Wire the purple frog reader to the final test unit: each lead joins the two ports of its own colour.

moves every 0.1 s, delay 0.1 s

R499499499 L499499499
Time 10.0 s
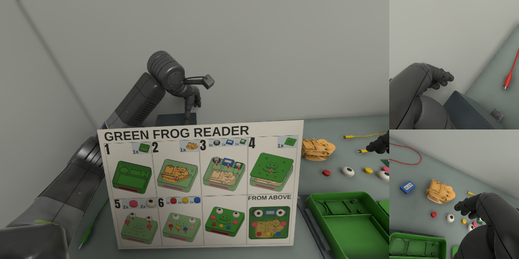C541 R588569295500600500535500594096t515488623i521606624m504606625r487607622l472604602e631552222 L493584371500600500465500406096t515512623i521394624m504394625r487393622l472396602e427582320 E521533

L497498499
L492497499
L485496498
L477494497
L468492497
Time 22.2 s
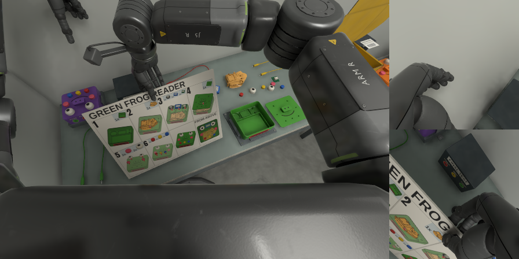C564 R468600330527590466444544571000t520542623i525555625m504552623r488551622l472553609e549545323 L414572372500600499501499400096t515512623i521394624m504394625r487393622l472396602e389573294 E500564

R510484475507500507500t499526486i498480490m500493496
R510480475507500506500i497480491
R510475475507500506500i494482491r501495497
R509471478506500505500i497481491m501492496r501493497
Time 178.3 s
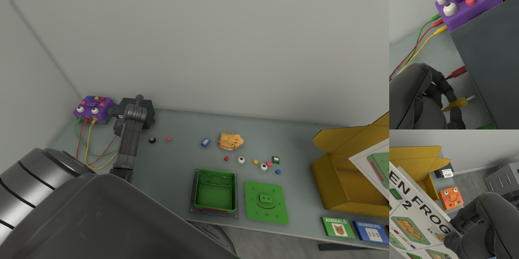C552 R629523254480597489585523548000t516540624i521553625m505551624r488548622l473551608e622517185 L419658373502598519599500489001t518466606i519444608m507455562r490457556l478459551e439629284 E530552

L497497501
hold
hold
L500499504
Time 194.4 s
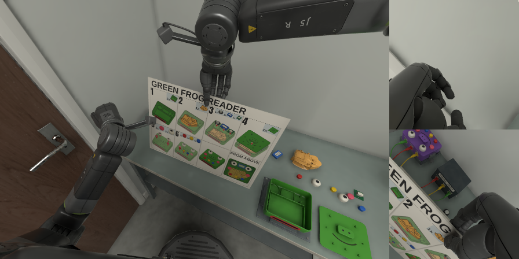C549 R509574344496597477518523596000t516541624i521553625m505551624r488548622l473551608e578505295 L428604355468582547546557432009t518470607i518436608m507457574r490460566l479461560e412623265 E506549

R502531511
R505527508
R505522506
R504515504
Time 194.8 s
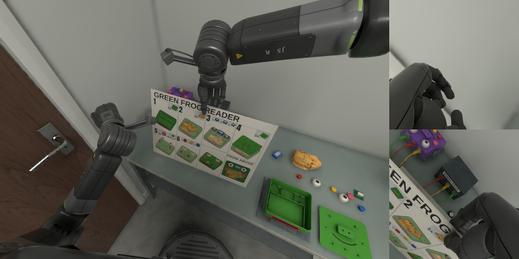C549 R509587348496597477517523596000t516541624i521553625m505551624r488548622l473551608e575511300 L428604355468582547546557432009t518470607i518436608m507457574r490460566l479461560e412623265 E506549

R503509503
R502503501
hold
hold
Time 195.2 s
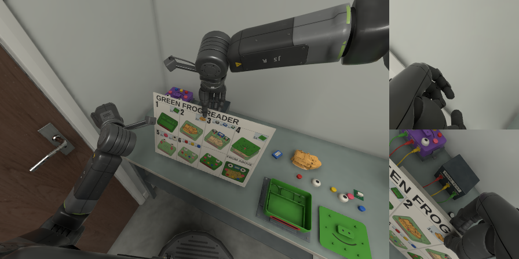C549 R509591350496597477517523596000t516541624i521553625m505551624r488548622l473551608e575514302 L428604355468582547546557432009t518470607i518436608m507457574r490460566l479461560e412623265 E506549

R501498499
hold
R501499499
R501502498500501500500
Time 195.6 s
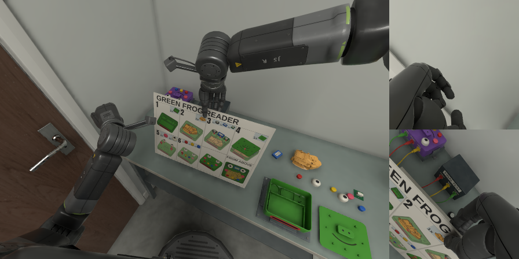C549 R509591350496597477517523596000t516541624i521553625m505551624r488548622l473551608e575514302 L428604355468582547546557432009t518470607i518436608m507457574r490460566l479461560e412623265 E506549

R502506497500503499500
R502509496499505498500
R502510496499505497500
R502510497499504498500e492501502
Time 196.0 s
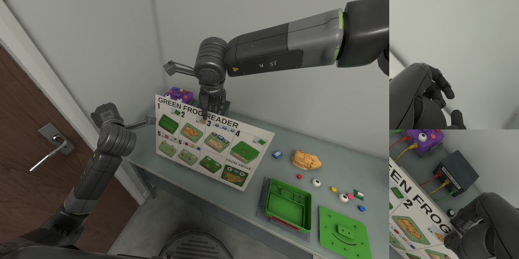C549 R510594349497597477522523595000t516541624i521553625m505551624r488548622l473551608e574515302 L428604355468582547546557432009t518470607i518436608m507457574r490460566l479461560e412623265 E506549

R502509498
R502507498
R501505498
R501503498
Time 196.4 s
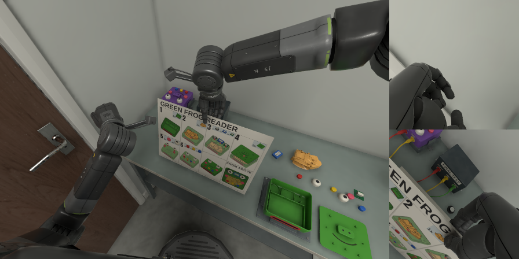C549 R510597349498597476525524594000t516541624i521553625m505551624r488548622l473551608e572515303 L428604355468582547546557432009t518470607i518436608m507457574r490460566l479461560e412623265 E506549

R501503498
hold
hold
hold
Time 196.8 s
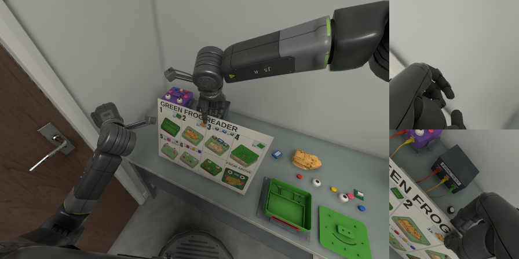C549 R510598349498597477525523594000t516541624i521553625m505551624r488548622l473551608e572516303 L428604355468582547546557432009t518470607i518436608m507457574r490460566l479461560e412623266 E506549

R501500497
R501500499
R503501501498500500500
R505501506497500501500
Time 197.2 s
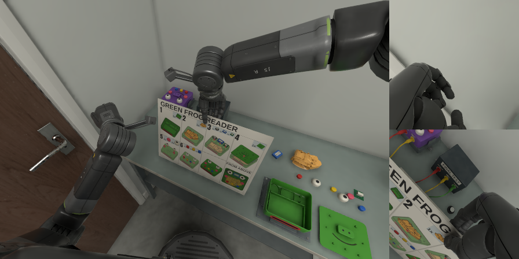C549 R510598349498597476525524594000t516541624i521553625m505551624r488548622l473551608e572516303 L428604355468582547546557432009t518470607i518436608m507457574r490460566l479461560e412623265 E506549

R506502509495500502500
R508503513494501503500t499532483i498477488m499492496r501498499
R509503515494500504500
R509503516494500504500m500493497
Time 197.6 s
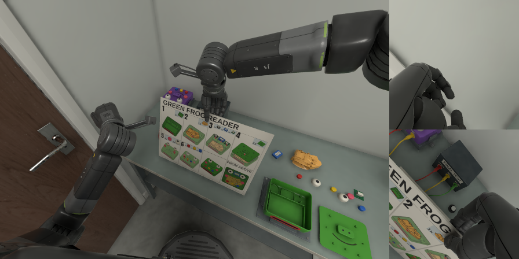C549 R512599352496595470524530592000t516541624i521553625m504551624r488548622l473551608e573519305 L428604355468582547546557432009t518470607i518436608m507457574r490460566l479461560e412623265 E506549

R509504515494500504500m501496498r500498499
R509505515493500503500
R509506514493500503500m501495497
R508507514494500503500
